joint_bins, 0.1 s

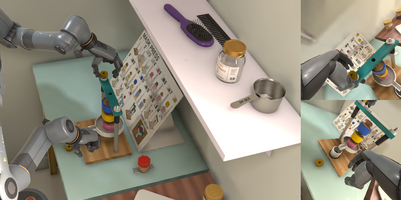R joints -5 59 -57 127 -6 -46 55, 358 -140 81, 0 0 -100, 91 42 0, 29, tips 16 24 123, 26 70 125, 6 69 124, -13 40 67. L joints 17 25 -43 126 4 -91 45, 486 53 256, 1 0 -100, -99 17 -1, 45, tips 17 -16 124, 26 -77 125, 6 -77 125, -13 -41 61. Torso joints 762. Base. Camera 139 -1202 1350, 29 67 -68, 94 -32 8

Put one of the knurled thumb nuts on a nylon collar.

128 128 128 128 128 128 128 76 128 128 128 128 128 128 128 128 128 128 128 128 129 127 129 127 130 128 127 203 128 128 128 128 127 128 128 127 128 128 128 130 128 128 128 128
